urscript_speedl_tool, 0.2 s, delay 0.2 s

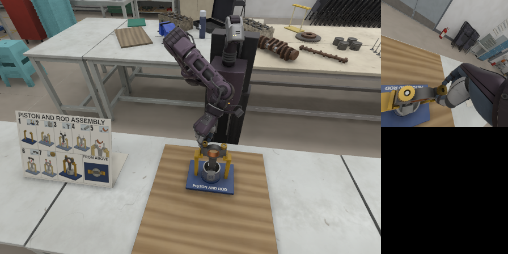R 52 558 519, 1 100 0, -72 1 -69, 14, tips 12 21 104, 12 58 105, 6 36 58, -8 34 52, -18 33 47. Base. Camera 789, 0 68 74, 100 0 0

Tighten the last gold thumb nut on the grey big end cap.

speedl(in_tool([-0.002, 0.002, 0.001, 0.01, -0.03, -2.04]), a=5)
rq_move(207)
set_thumb([0.000, 0.000, 0.000])
set_index([0.000, 0.000, 0.000])
set_middle([0.000, 0.000, 0.005])
set_ring([0.000, 0.000, 0.006])
set_little([0.004, 0.000, 0.005])
set_base([0.000, 0.000, 0.00])
